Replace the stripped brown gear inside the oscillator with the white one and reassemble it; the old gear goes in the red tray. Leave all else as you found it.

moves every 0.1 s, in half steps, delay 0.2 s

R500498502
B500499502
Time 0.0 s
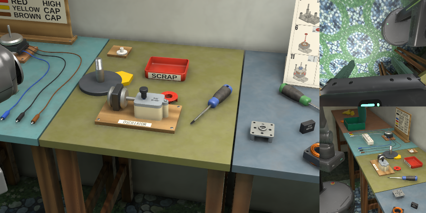C534 R436625347500600500443500582110e379538415

B500498507
R498500502 B500495514
B500492522
B499490529
B499488536
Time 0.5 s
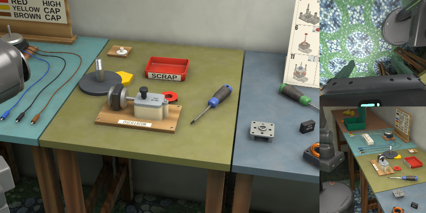C534 R440625349500600500440500580110e381538414

B500486542
B500484548
B500482554
B500480560
B500478565
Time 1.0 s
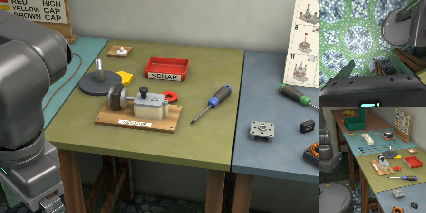C534 R456625359500600500428500569110e386538413

B500476569
B500475572
B500474576
B500473579
B500473581
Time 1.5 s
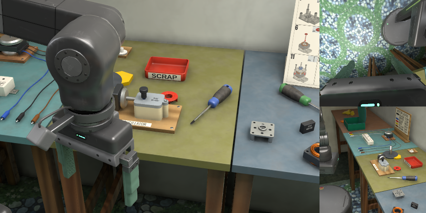C534 R477625379500600500412500548110e395538413

B501472583
B501472584
B500471584
B500472584
B500472583
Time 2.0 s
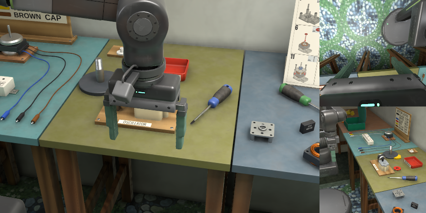C534 R493625409500600500402500518110e405538416

B501473581
B501473579
B500474577
B500475573
B500477569
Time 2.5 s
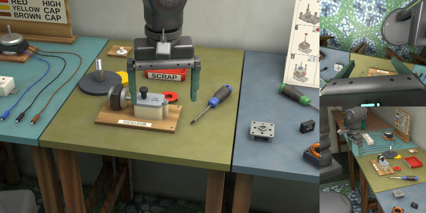C534 R500625442500600500401500488110e413538422

B500478564
B500480560
B500482554
B500484548
B499486542
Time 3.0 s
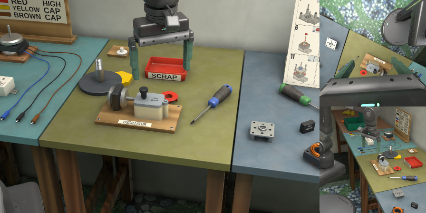C534 R498625468500600500406500465110e418538428

B499488536
B500490529
B500492522
B500495514
B500498507
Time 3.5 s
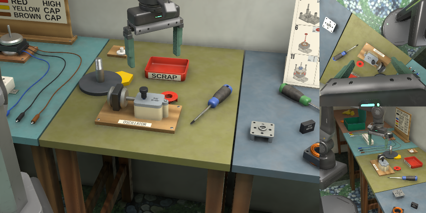C534 R494625481500600500412500453110e420538432

hold
hold
hold
R498500500500502500460
R493510509500516500460
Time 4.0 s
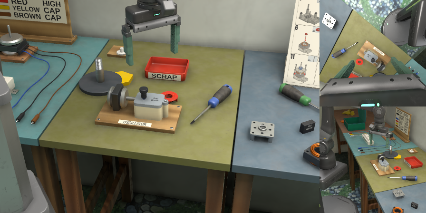C534 R493625483500600500412500452110e420538433

R490520517500530500460
R486528522500536500460
R485532524500538500460
R485534524500538500500
R487536524500538500500
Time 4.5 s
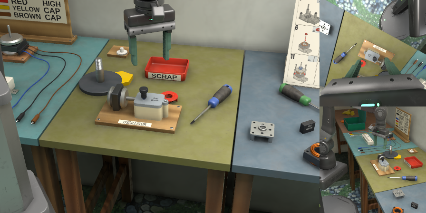C534 R491630487500600500403500476070e422539435

R488536521502538498500
R488538519500538498500
R488538517500538500500
R490540517500536500500
R491540513500536500500
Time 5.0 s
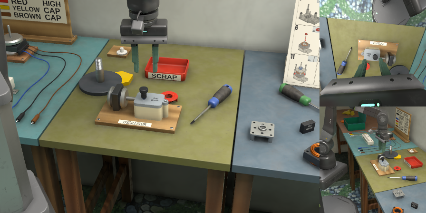C534 R488641493500600500401500512036e424541441

R491540511502538500500
R493542507502538500500
R494544505500534500500
R498540502500522500500
R498534500
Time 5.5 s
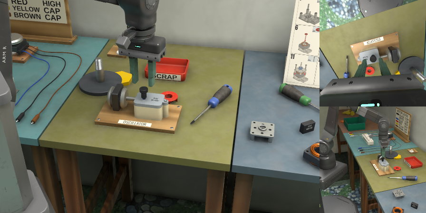C534 R487653496500600500411500545036e427543446

R498524498
R498516498
hold
hold
hold
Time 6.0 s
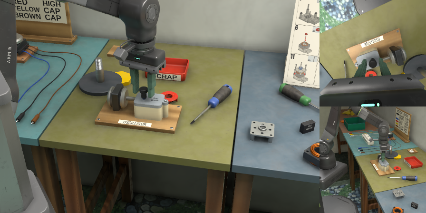C534 R487659496500600500412500548036e429544449

R500500500500500500464
hold
hold
R498498498
hold
hold
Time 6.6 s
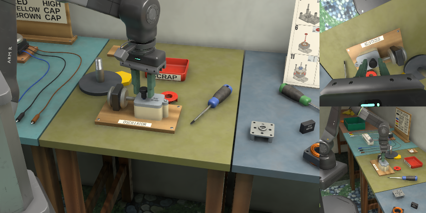C534 R487659496500600500412500548021e430544449

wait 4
R496498498
hold
hold
R496488498
R496480498
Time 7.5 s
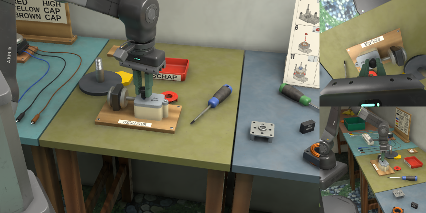C534 R487659496501600500412501548019e429544449

R496474498
R498472500
R500474500
R500476498500502500500
R503478488500514500500
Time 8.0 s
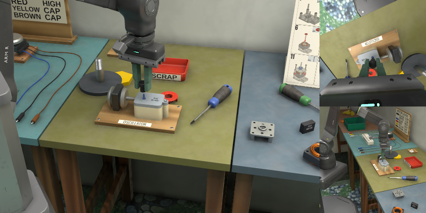C534 R486653496500600500412500548019e427543446

R505482477500530500500
R507494469500536500500
R508508465500536500500
R510516465500536500500
R510518465500536498500
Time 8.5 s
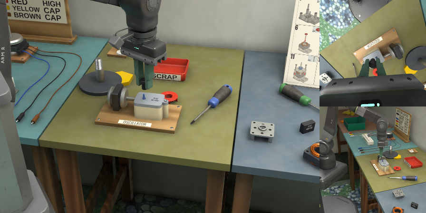C534 R488651490500600500427500568019e426542442

R508522465500536498500
R506522467500536500500
R508524469500536500500
R508524469500536500500
R507526469500536500500
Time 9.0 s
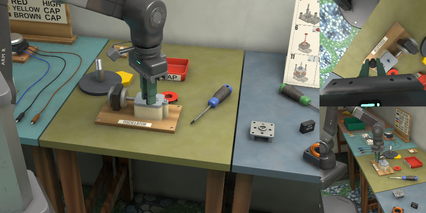C534 R491657481500600500454500589019e429542441

R507526471500536500500
R507528471500536500500
R507528473500536500500
R505530475500536498500
R505532477500536498500
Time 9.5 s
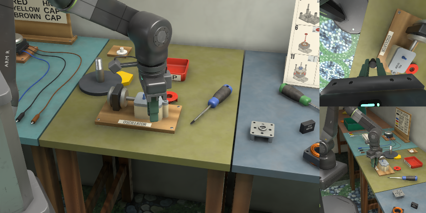C534 R493664473500600500487500599019e433543441

R504532481500536500500
R502532486500534500500
R499528494500522500500
R498522498
R498514500
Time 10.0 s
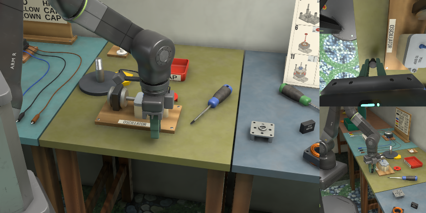C534 R494673469500600500517500599019e438545444

R498508500
R498504500
hold
hold
R498498498500500500517
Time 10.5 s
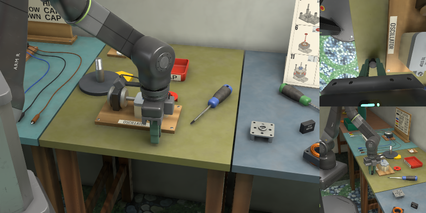C534 R494675469500600500517500599019e439546445

hold
hold
R500500500
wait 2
R498498500
R498490500
R498480500
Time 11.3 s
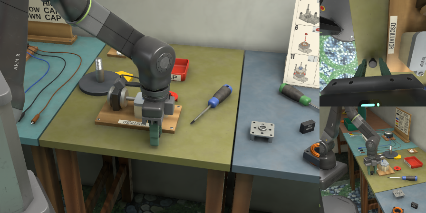C534 R495675469500600500517500599036e439546445

R498472500
R498466500500500500480
R501456506500504500500
R502448516500506500500
R508442537500508500500
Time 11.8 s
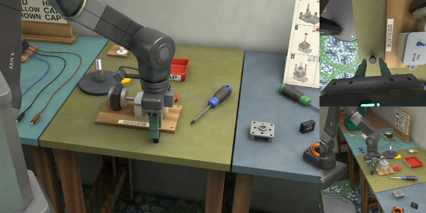C534 R495667469500600500518500598036e435544441

R513442557500508500500
R518454570500508500500
R519472574500508500500
R516494567500510500500
R512510555500510500500
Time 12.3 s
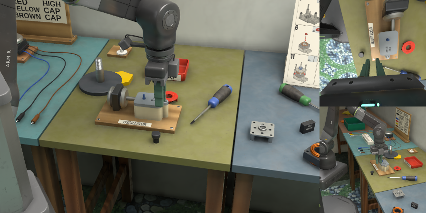C534 R499655485500600500525500597016e434544444

R508520535500508500500
R502526516500508500500
R498524504
R498522500
R500516498
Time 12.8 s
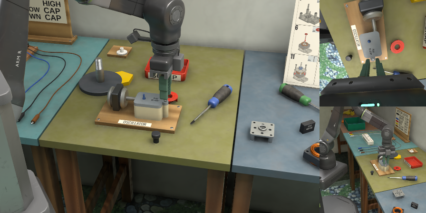C534 R501660493500600499533501595016e438548451

R500510498
hold
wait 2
R498500500500500500484
hold
hold
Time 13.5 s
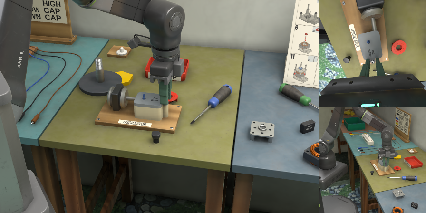C534 R501662493500600500532500595016e439548452

R498498498
hold
hold
R498498498500454500500
R498498498500410500500
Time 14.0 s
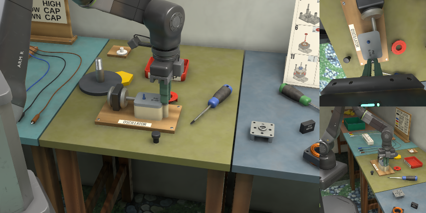C534 R501662493500600500532500595007e439548452

R498498498500392500500
R498498498500390500500
R498498498500392500500
R498498498500392500500
R498500498500392500500
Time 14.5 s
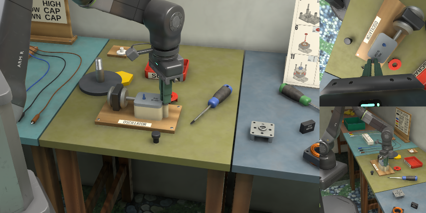C534 R501662493500600500443500582007e439548452

R498500498500392500500
R498500498500392500500
R498500498500390500500
R498500498500390500500
R498500498500392500500
